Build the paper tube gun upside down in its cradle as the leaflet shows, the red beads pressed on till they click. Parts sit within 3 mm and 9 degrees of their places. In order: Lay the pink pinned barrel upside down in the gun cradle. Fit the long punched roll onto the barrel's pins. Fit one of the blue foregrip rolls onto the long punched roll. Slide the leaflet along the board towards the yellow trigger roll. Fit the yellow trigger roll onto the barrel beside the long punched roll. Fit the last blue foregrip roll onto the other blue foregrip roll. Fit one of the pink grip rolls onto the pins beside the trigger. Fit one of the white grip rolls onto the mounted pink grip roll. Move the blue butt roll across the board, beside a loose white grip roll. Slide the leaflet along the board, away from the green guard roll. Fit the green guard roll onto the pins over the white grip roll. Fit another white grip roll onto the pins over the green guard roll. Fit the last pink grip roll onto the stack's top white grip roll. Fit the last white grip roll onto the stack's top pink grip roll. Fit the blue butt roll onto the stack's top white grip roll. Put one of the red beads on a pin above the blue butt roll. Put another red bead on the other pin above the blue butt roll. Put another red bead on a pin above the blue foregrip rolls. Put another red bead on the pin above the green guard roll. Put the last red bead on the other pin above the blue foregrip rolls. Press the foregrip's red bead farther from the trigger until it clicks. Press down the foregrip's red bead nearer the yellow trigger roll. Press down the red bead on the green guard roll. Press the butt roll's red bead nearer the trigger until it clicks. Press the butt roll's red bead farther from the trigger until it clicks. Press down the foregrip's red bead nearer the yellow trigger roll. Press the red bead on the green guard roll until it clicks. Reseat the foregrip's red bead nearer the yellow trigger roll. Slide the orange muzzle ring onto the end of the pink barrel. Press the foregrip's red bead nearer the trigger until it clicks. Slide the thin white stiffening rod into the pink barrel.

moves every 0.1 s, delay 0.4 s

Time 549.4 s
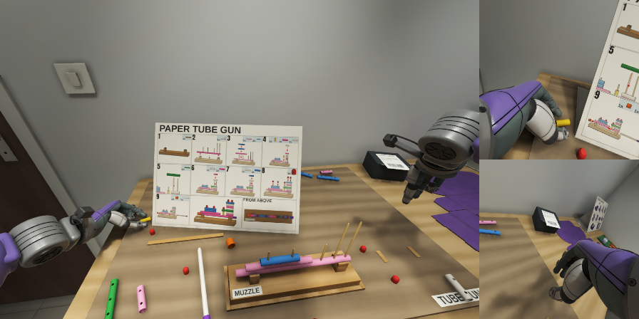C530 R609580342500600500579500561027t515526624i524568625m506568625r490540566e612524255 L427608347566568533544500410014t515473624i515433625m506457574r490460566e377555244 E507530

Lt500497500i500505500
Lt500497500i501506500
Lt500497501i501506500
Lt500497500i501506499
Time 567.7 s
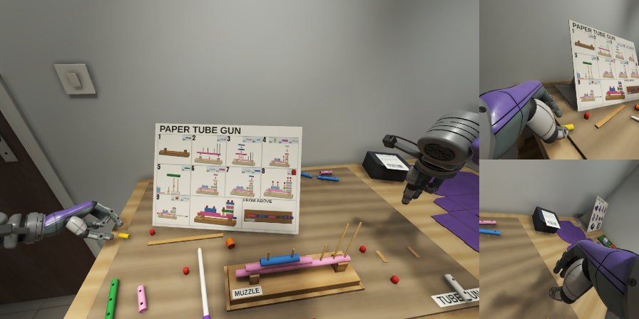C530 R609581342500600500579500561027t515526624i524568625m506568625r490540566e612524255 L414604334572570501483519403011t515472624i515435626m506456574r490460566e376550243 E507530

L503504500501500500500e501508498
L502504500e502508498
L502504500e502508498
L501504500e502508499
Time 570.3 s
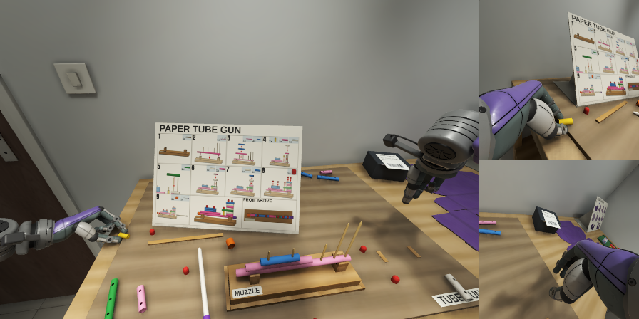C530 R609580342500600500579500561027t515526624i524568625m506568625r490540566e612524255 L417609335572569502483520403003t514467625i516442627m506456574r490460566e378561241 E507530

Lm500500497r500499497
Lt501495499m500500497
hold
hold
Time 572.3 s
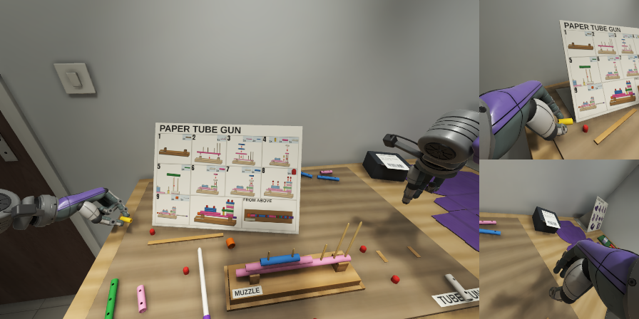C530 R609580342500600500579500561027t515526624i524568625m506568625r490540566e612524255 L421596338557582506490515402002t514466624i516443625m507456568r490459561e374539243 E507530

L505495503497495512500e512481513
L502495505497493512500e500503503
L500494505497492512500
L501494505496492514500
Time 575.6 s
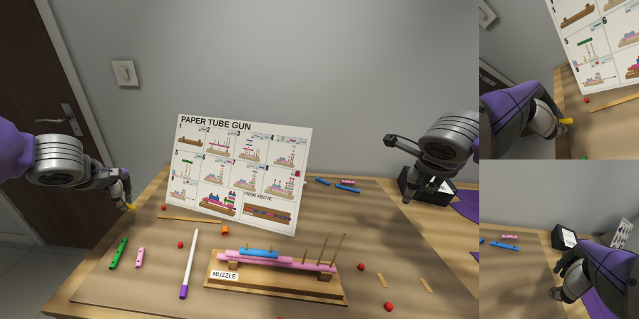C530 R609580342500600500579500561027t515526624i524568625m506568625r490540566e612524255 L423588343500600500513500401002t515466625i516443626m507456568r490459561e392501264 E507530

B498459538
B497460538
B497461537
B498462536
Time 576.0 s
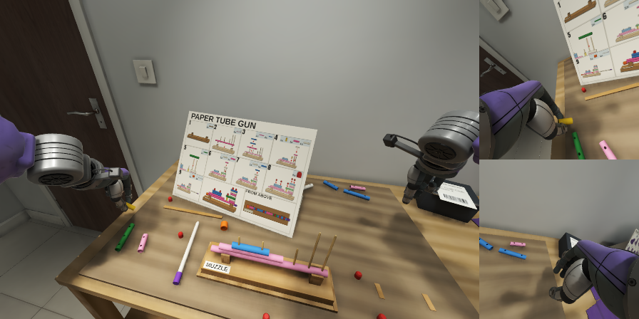C530 R609580342500600500579500561027t515526624i524568625m506568625r490540566e612524255 L423588343500600500513500401002t515466625i516443626m507456568r490459561e392501264 E507530

B498463535
B498465533
Lt499495499 B498467532
B498469529
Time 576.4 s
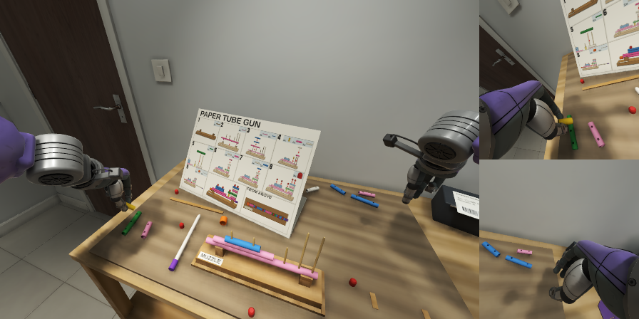C530 R609580342500600500579500561027t515526624i524568625m506568625r490540566e612524255 L423588343500600500513500401002t515466625i516443626m507456568r490459561e392501264 E507530

B498472527
B499474524
B499478521
B499480519
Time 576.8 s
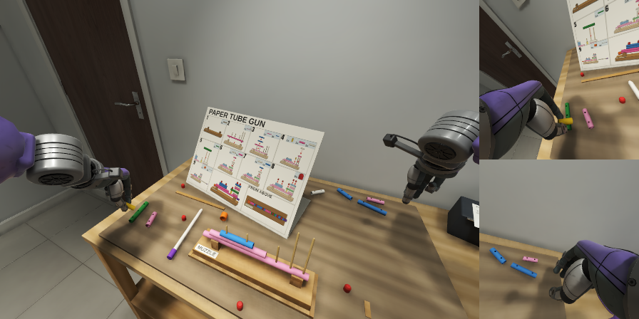C530 R609580342500600500579500561027t515526624i524568625m506568625r490540566e612524255 L423588343500600500513500401002t514466625i516443626m507456568r490459561e392501264 E507530

B498483516
Lt502495498 B499486513
B499490510
B499493507
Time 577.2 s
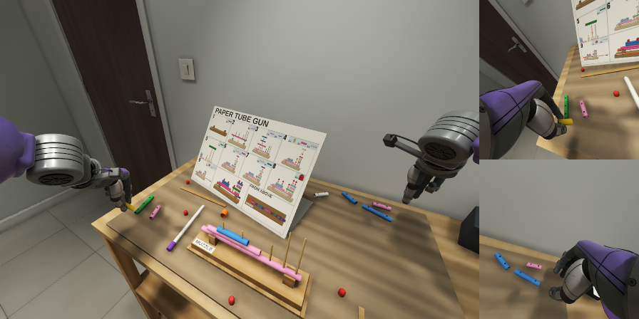C530 R609580342500600500579500561027t515526624i524568625m506568625r490540566e612524255 L423588343500600500513500401002t513466625i516443626m507456568r490459561e392501264 E507530

hold
hold
hold
hold
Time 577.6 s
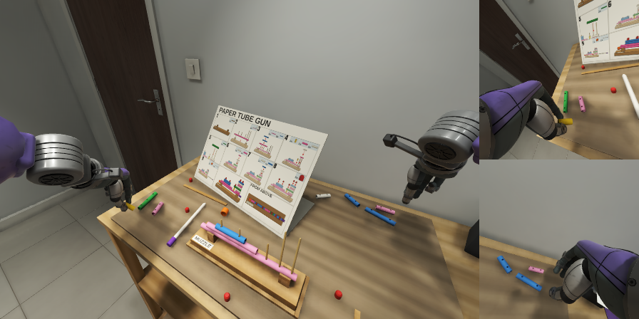C530 R608580342500600500579500561027t515526624i524568625m506568625r490540566e612524255 L423588343500600500514500401002t514466624i516443626m507456568r490459561e391501264 E507530

hold
hold
E491507
E468527
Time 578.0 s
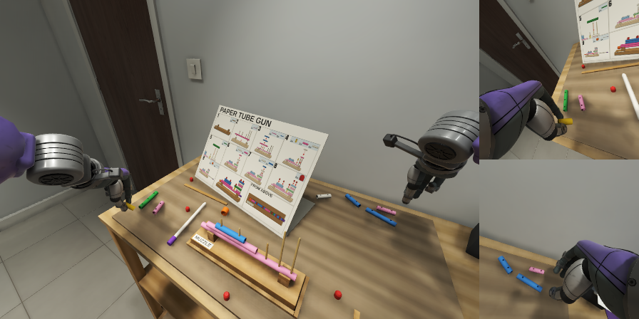C530 R609580342500600500579500561027t515526624i524568625m506568625r490540566e612524255 L423588343500600500514500401002t514466624i516443626m507456568r490459561e392501264 E507530

E439551
E419568
E419568
E441549
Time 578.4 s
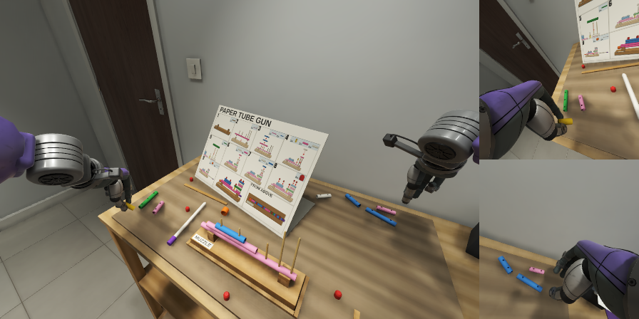C530 R608580343500600500579500561027t515526624i524568625m506568625r490540566e612524256 L422588343500600500514500401002t514466624i516443626m507456568r490459561e391501264 E507530

hold
hold
hold
hold
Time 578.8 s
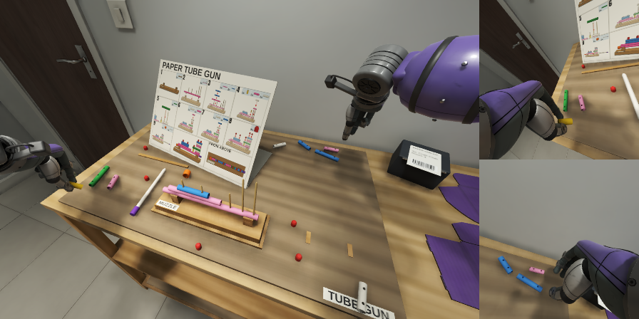C543 R573575370500600500560500580027t515526624i524568625m506568625r490540566e600519287 L394583320500600500540500408002t514466624i516443626m507456568r490459561e385496235 E491544

hold
hold
R500514504
R499529508
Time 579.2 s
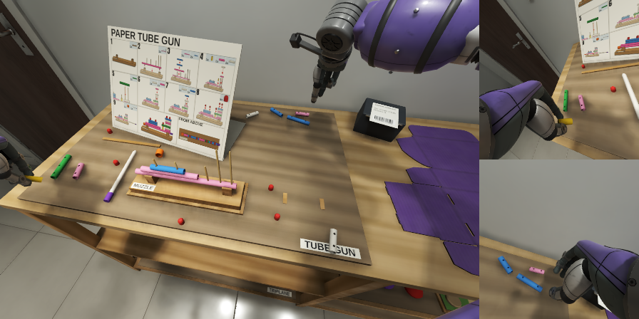C549 R556573378500600500550500587027t515526624i524568625m506568625r490540566e593517299 L384581308500600500550500414002t514466624i516443626m507456568r490459561e386494223 E485549

R499540510
R498538510
R499533508
R499527507e492509505
R500515504e495503503
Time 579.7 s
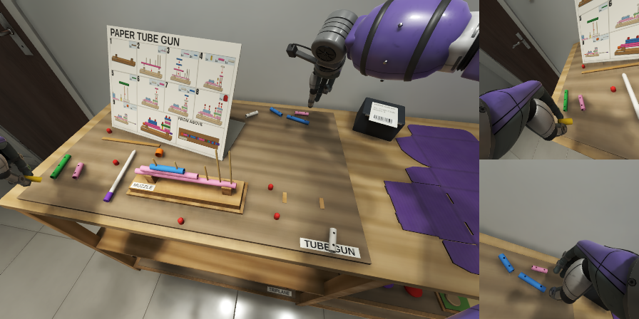C549 R556581381500600500550500587027t515526624i524568625m506568625r490540566e592519301 L384581308500600500550500414002t514466624i516443626m507456568r490459561e385494223 E485549

hold
hold
hold
R500501500
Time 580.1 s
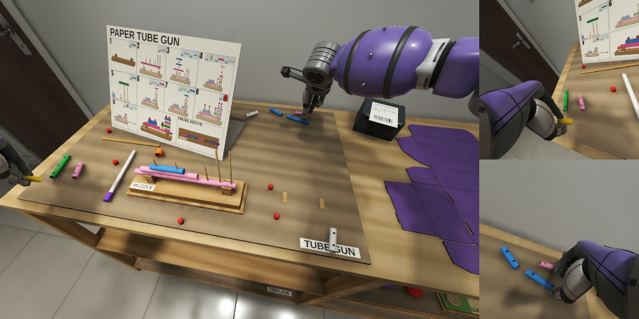C549 R555593384500600500550500587027t515526624i524568625m506568625r490540566e588525303 L384581308500600500550500414002t514466624i516443626m507456568r490459561e385494223 E485549

R500503500500499500500
R499505500
R499506500
R499505500
R500505500
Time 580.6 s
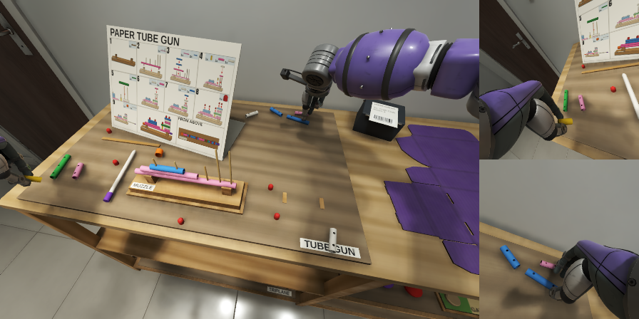C549 R555594384500600500550500587027t515526624i524568625m506568625r490540566e587525304 L384581308500600500550500414002t514466624i516443626m507456568r490459561e386494223 E485549

R500505500
R500506500
R500505500
R500505500
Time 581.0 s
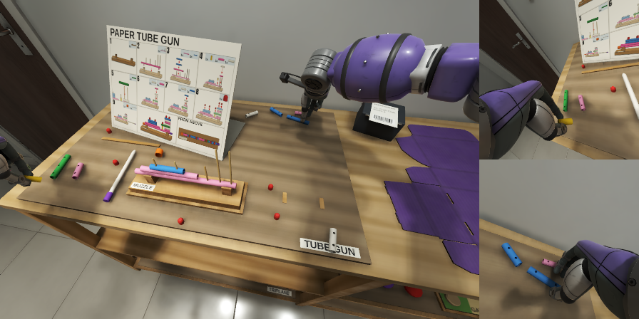C549 R555596384500600500549500587027t515526624i524568625m506568625r490540566e587526304 L384581308500600500550500414002t514466624i516443626m507456568r490459561e386494223 E485549

R500505500
R500506500
R500504500
hold
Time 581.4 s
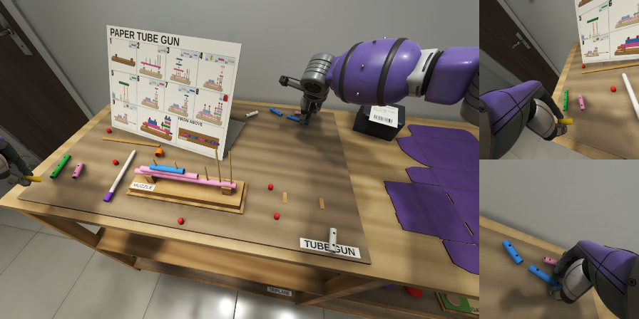C549 R555598384500600500549500587027t515526624i524568625m506568625r490540566e587527304 L384581308500600500550500414002t514466624i516443626m507456568r490459561e386494223 E485549

hold
R501501500t500503500i500497500m500498500
Rt500505500i500495500m500496500
R500501500t500505500i500495500m500496500
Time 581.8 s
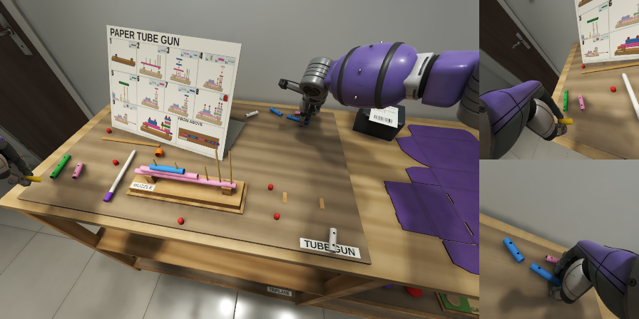C549 R555600384500600500549500587027t515526624i524568625m506568625r490540566e586528304 L384581308500600500550500414002t514466624i516443626m507456568r490459561e386494223 E485549

R500501500t500505500i500494500m500495500
Rt500505500i500494500m500495500
Rt500505500i500494500m500495500
Rt500506500i500494500m500495500
R500499500t500501499i500499499m500495500 L501500501500501500500
R497489497t500507498i499497499m500499499 L504497503499506502500
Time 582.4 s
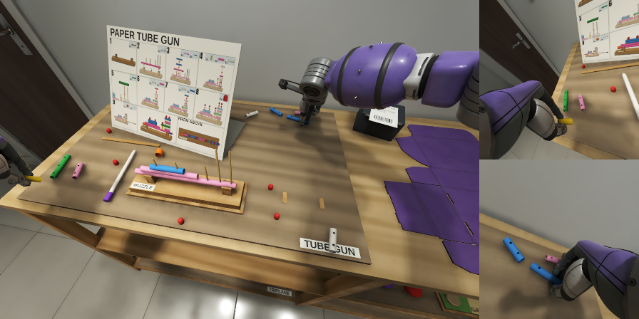C549 R555600384500600500549500587017t515531625i524562626m506563625r490540566e586528304 L384581308500600500550500414002t514466624i516443626m507456568r490459561e386494223 E485549

R491477493500499500500t501512496i499495498m500498498r500500497 L508494505498513504500
R480468486501498500500t502517495i498493497m500496497e504482497 L512492506498518506500
R471466478500497500500t502514495i498492497m500494497r500500497 L513492507498520506500
R463465473500496500500r500500497 L513492507498521507500
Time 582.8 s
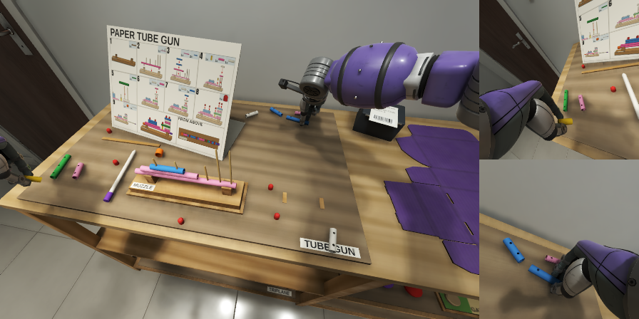C549 R555600384500600500549500587011t515532625i524557626m506558626r490540566e586528304 L384581308500600500550500413002t514466624i516443626m507456568r490459561e386494223 E485549

R460465471499496500500t502513496r500500497 L513491507498522507500
R458464469499495500500r500500497 L515491507499522507500
R459465469499495500500e489481503 L514491507500522507500e504494502
R458465470500496500500r500501497e486479504 L514491507501522507500e499501499
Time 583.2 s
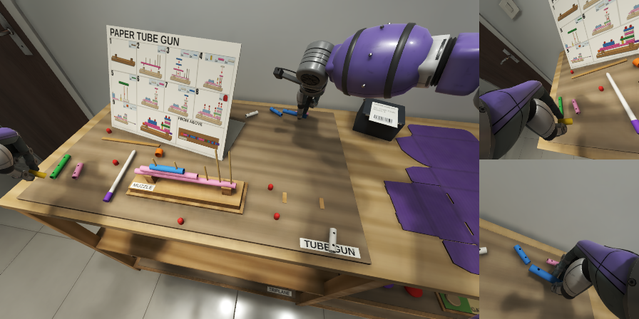C549 R548589378500600501547499588008t515535624i524557626m507559625r490540563e588522303 L388578311493600498529500404002t514466624i516443626m507456568r490459561e388490226 E485549

R457464469500496500500e482479505 L513491507501522507500e500500499
R457467468499495500500e478481506 L514492506501522507500
R457471468499495500500r500501499e476482506 L514491506502522507500
R453480466500495500500e469484508 L514491506503522506500
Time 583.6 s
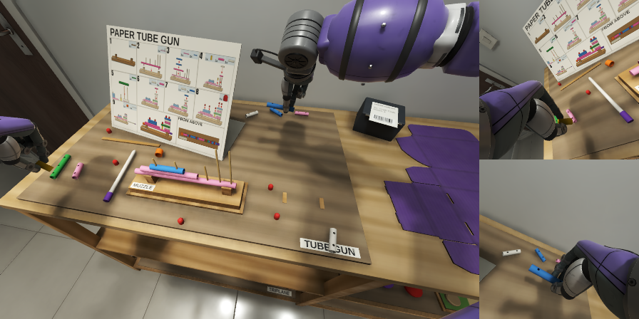C549 R531574366500600500541500591008t515535624i524557626m507559625r490540559e586516304 L394575314482598500499500400002t514466624i516443626m507456568r490459561e391486228 E485549

R451491464500495500500e466489509 L513492506503522506500
R450502463499495500500r500501499e463492509 L512492506503522506500
R451511464499495500500 L513492506504522506500
R450515464500495500500 L513491506505522506500
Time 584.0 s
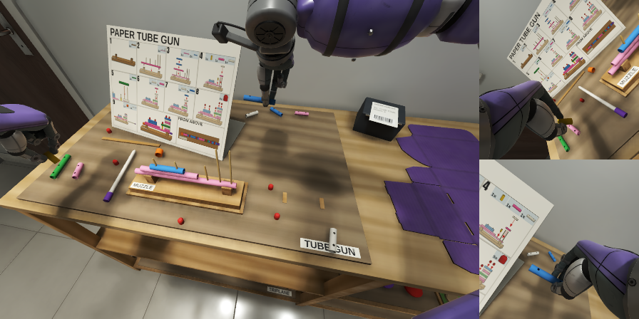C549 R514561353500600501535499594008t515535624i524557626m507559625r490542557e577508306 L399571317473596509468500405002t514466624i516443626m507456568r490459561e391485228 E485549

R451516464500494500500 L512492505505522506500i501506499
R454516466500495500500e454502503 L511492505505521505500t501494499i501507498m500500499r500500499
R458514469500495501500 L510493505505519504500m500500498
R462512472500496501500 L508494504504516503500t502492498i501508497m500500498r500499498
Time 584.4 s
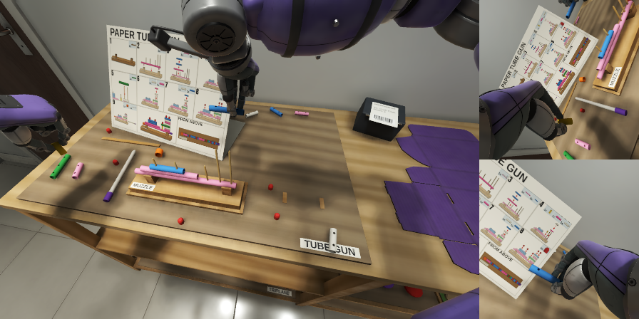C549 R494560338500600501529499596008t515535624i524557626m507559625r490543556e562504310 L404567320470593522440500420002t514466624i516443626m507456568r490459561e388490225 E485549

R468511476499497500500 L507495503504512502500i501507498m500500498
R475508482499497500500 L504497502502507501500t502493498i501504499
R481507486 L501499501501503500500t501495499m500500501r500501500
R489503492500499501500 Lr500501501
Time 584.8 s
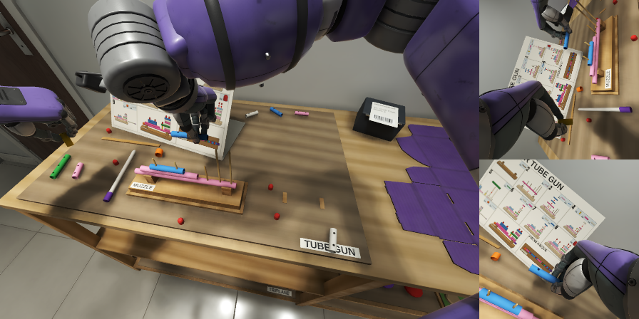C549 R475566324500600501522499598008t515535624i524557626m507559625r490543556e543506311 L409564323472588537420500440002t514466625i516444626m507456567r490459560e383499224 E485549

R496501497
Lm500500501r500500501
hold
hold
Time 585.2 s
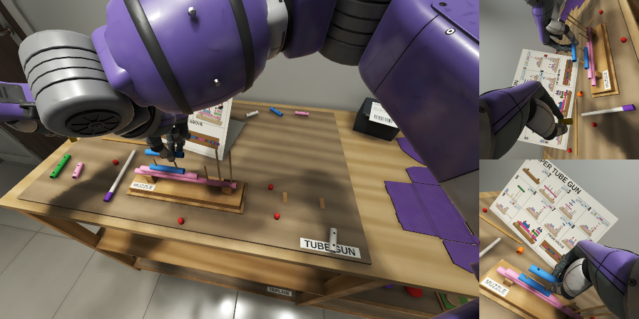C549 R464570315500600500518500598008t515535624i524557626m507559625r490543556e531509310 L411562324475587543413500450002t515466624i516443626m507456566r490458558e382502224 E485549

R500501502500502500500
R500503503500504501500
R500504502
R500504501
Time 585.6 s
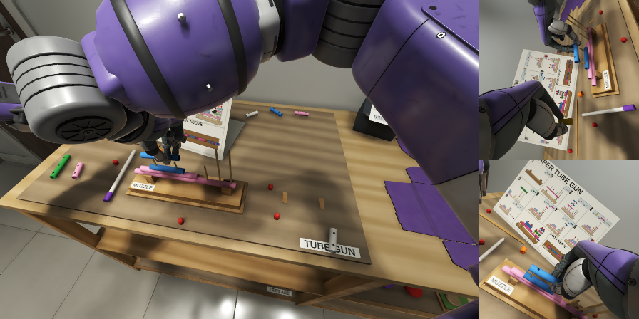C549 R463570315500600501518500598008t515535624i524557626m507559625r490543556e530509310 L411562324475586544413500450002t515466625i516443626m507456567r490458560e382502224 E485549

R500503500
R500503500e498498499
R500504500
R500504500
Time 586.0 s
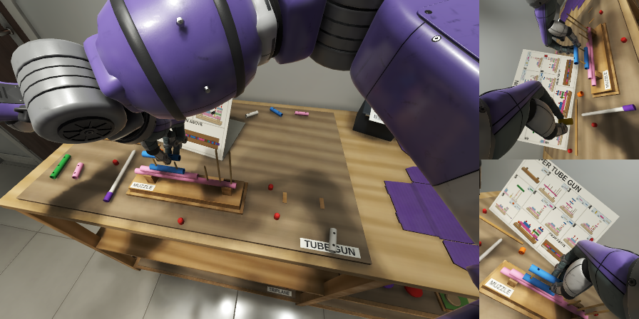C549 R463571315499600500521500598008t515535624i524557626m507559625r490543556e529510310 L411562324475587544413500450002t515466625i516443626m507456568r490458560e382502224 E485549

R501504500
R500503500
R500504500
R500505500
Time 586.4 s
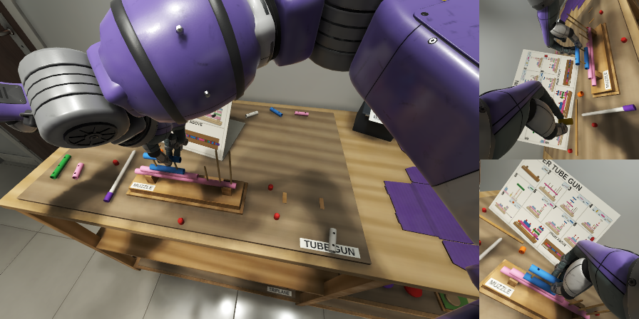C549 R463573316499600501521500598008t515535624i524557626m507559625r490543556e529510310 L411562324475586544413500450002t515466625i516443626m507456568r490458560e382502224 E485549

R500505500
R500505500
R500505500
R500506500
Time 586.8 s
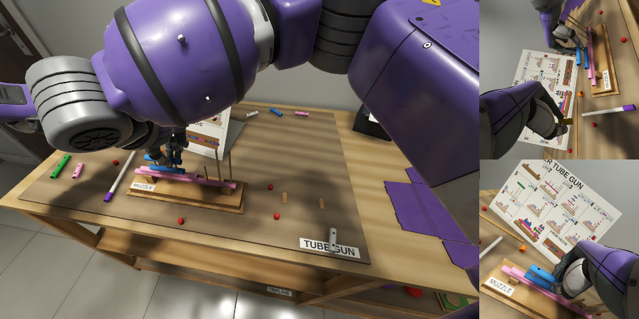C549 R463575315499600501521500598008t515535624i524557626m507559625r490543556e529511310 L411562324475587544413500450002t515466625i516443626m507456568r490458560e382502224 E485549

R500506500
R500505500
R500503500
hold
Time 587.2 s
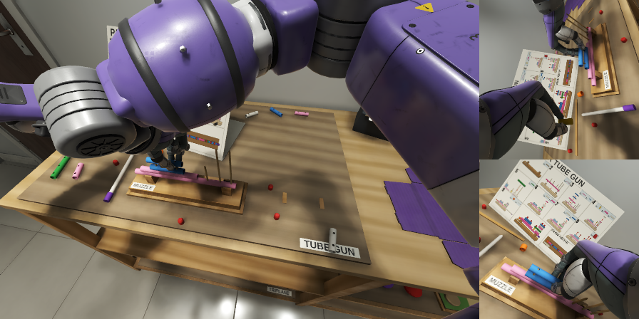C549 R463577316499600501521500598008t515535624i524557626m507559625r490543556e529512310 L411562324475586544413500450002t515466625i516443626m507456568r490458560e382502224 E485549

hold
hold
Rt501506499i500496499m499497499
Rt499500500i500499500m500499500
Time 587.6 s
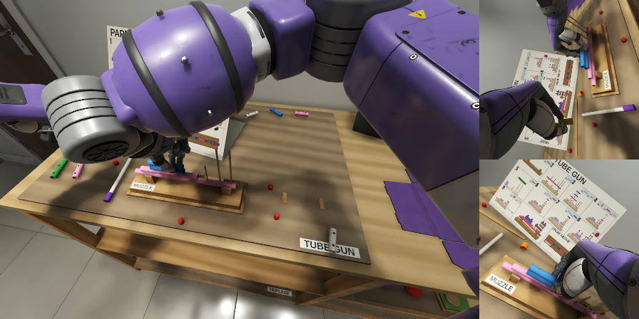C549 R463579315499600501521500598008t515535624i524557626m507559625r490543556e528513311 L411562324475586544413500450002t515466625i516443626m507456568r490458560e382502224 E485549

Rt500499500i500501500m500501500
Rt500499500i499502500m500502500
Rt500499500i500503500m500503500
Rt500498500i500503500m500503500
Rt500493500i500508500m500507500r500499504
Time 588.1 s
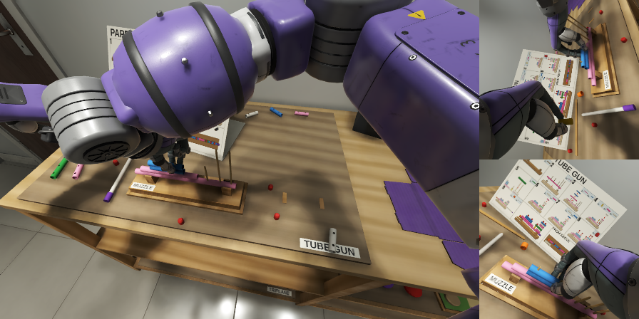C549 R463579315499600501521500598011t515533625i524558626m506559625r490543556e528513311 L411562324475586544413500450002t515466625i516443626m507456568r490458560e382502224 E485549

Rt500494499r500499505
Rr500499505
Rr500499505
Rr500499505
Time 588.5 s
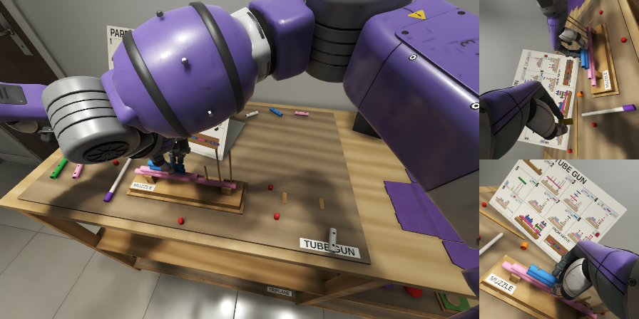C549 R463579315499600501521500598015t515531625i524561626m506562625r490543556e528513311 L411562324475586544413500450002t515466625i516443626m507456568r490458560e382502224 E485549

Rr500499504
R501493500 L505500499500504500500
R503480501 L514500497501510501500
R514474506 L523501495502516501500
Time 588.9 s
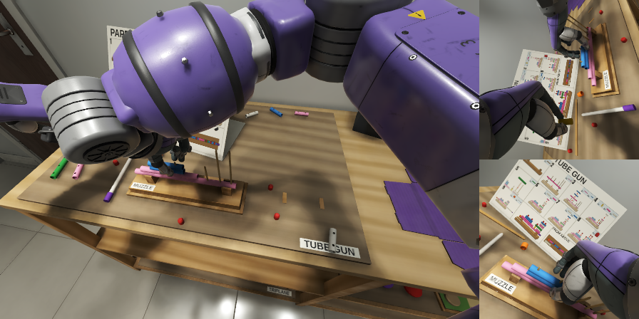C549 R463579315499600501521500598027t514526624i524568626m506568625r490541562e528513311 L411562324475586544413500450002t515466625i516443626m507456568r490458560e382502224 E485549

R532480513e536486503 L530501493503521501500
R547492519e550491504 L533500493504523500500
R556502523500500499500e559498503 L534500493504525500500
R559508524e562505500 L534500493504525500500
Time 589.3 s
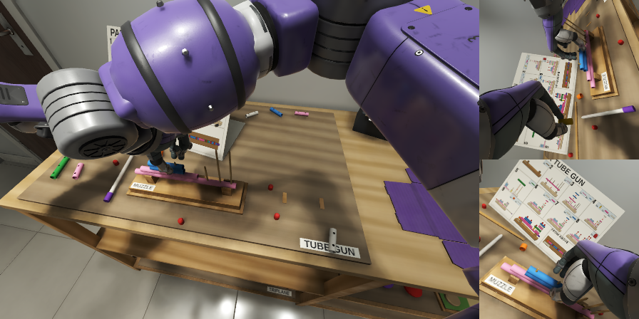C549 R463575316499600501521500598027t514526624i524568626m506568625r490540566e529512311 L413562323477586545411500455002t515466625i516443626m507456568r490458560e382503224 E485549

R560512524e563507495 L533501492504525500500t501494498
R557512526499499500500 L533500493504524499500t501493498i500506498
R555512531 L533500493503524499500t501492498m500500499r500500499
R551513536e549513485 L533501494503525499500i501508498m500500498
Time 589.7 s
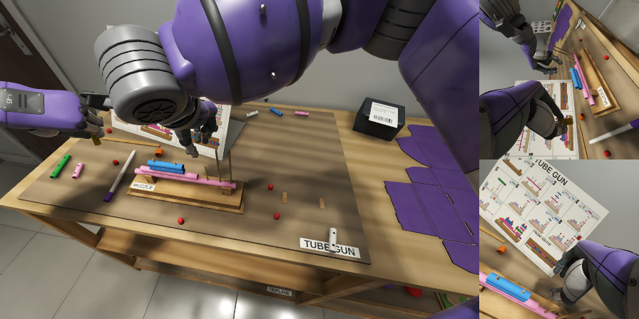C549 R480570323499600501521499598027t514526624i524568626m506568625r490540566e548508312 L427562321492583555401500485002t515466625i516443626m507456568r490458560e381508226 E485549

R546514541500500499500e540511485 L532501495504525498500t501493498i501507498
R544514545e531509486 L533501495504525497500t501494498i501506498
R542515547 L533502494503524498500i501507498
R540512548 L534500494503524498500i501506498
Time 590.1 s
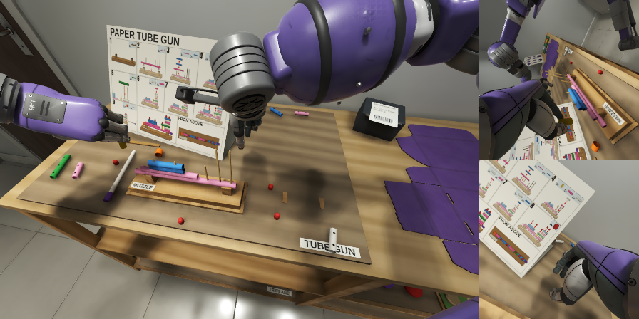C549 R504575334499600500520500598027t514526624i524568626m506568625r490540566e574512308 L441562318513580558402501520002t515466624i516443626m507456567r490458560e382511232 E485549

R541514548 L537503494502524497500t501495499i501504499m500500501r500500501
R541514549e509508495 L539506494502521497500
R541514549501499500500e503507498 L539509494502515498500m500500502
R538513546e500508501 L534511494501508499500
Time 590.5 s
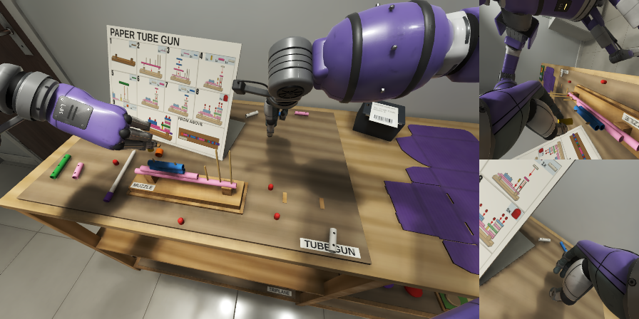C549 R522581352500600500520500598027t514526624i524568626m506568625r490540566e587516303 L456562316535577554415501553002t515466624i516443626m507456566r490458559e385513242 E485549

R536513544e495509504 L526511495e508509514
R532512540 L517509497e504510509
R527509536 L508503499e501505504
R522509528 L502502499
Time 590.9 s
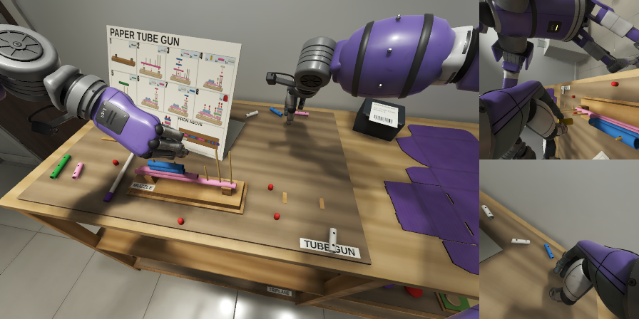C549 R539587372500600499519501598028t514526624i524568626m506568625r490540566e591520301 L472565313551574544434502575002t515466625i516443626m507456567r490458560e391515254 E485549

R517505523
R512505515
R504502508
hold
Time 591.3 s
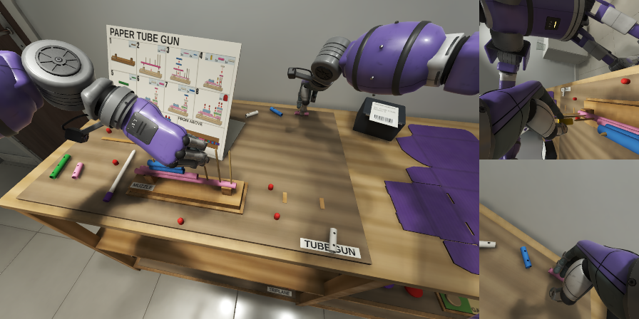C549 R553591388500600499519501598028t514526624i524568626m506568625r490540566e589524303 L480568311553574542436502577002t515466625i516443626m507456568r490458560e393518258 E485549

hold
R500500499
hold
hold
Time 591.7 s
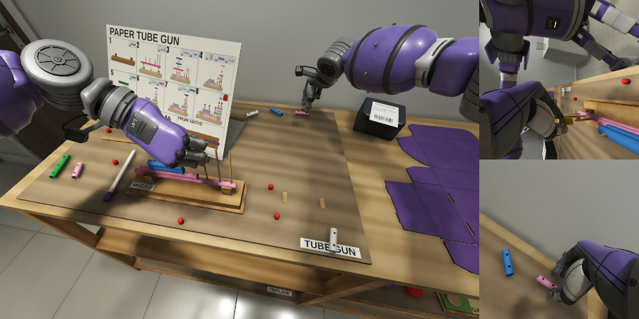C549 R558593395500600500519500598028t514526624i524568626m506568625r490540566e586526305 L480567311553574542436502577002t515466625i516443626m507456568r490458560e393518258 E485549

R500501500
R500504500
R499506500
R499506500
